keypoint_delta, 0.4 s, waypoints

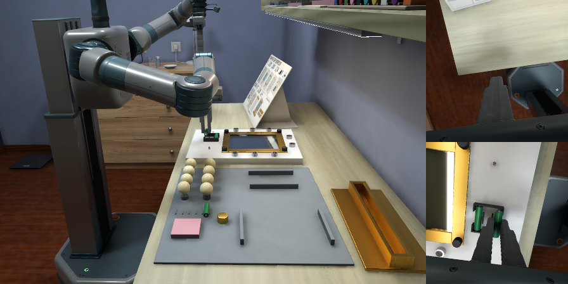R -39 448 1306, 0 100 0, -100 0 7, 13. L -64 211 1752, 0 100 0, -5 0 -100, 0. Base. Camera 512, -1 36 93, 100 3 0

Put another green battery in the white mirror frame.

R500502500488499502513500500 L500500500500500496500500505 B500499500
